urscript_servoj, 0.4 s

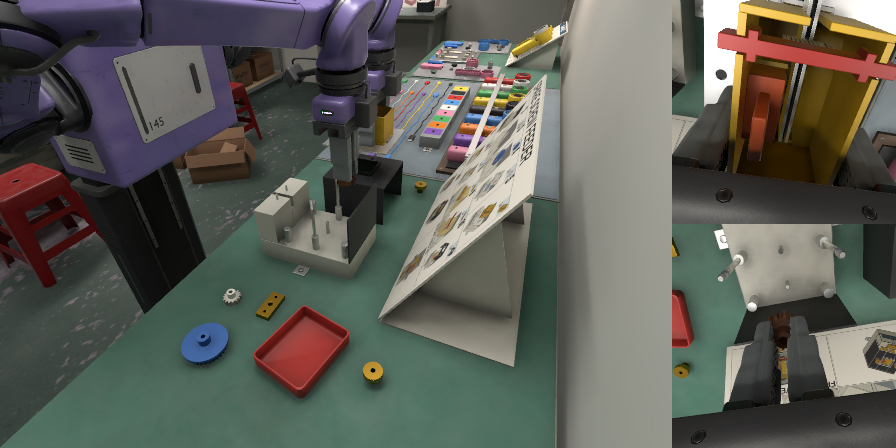R joints 122 20 65 88 -30 -95 88, 508 -45 963, 0 1 -100, 0 100 1, 12. L joints 147 19 33 103 -17 -72 61, 485 142 947, 0 0 -100, 0 100 0, 64. Torso joints 662. Base. Camera 729 -513 1244, -37 71 -60, 90 43 -5
servoj([2.1367, 0.3410, 1.1315, 1.5427, -0.5258, -1.6532, 1.5310]) # right
rq_move(222) # right
servoj([2.5637, 0.3318, 0.5693, 1.8025, -0.2967, -1.2534, 1.0605]) # left
rq_move(80) # left
set_torso([0.662])
set_base([0.000, 0.000, 0.0000])

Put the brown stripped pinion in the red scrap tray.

servoj([2.1471, 0.5801, 1.0829, 1.6593, -0.6030, -1.6763, 1.4317]) # right
rq_move(255) # right
servoj([2.5665, 0.3327, 0.5708, 1.8003, -0.2901, -1.2620, 1.0612]) # left
rq_move(107) # left
set_base([0.000, 0.000, 0.0001])
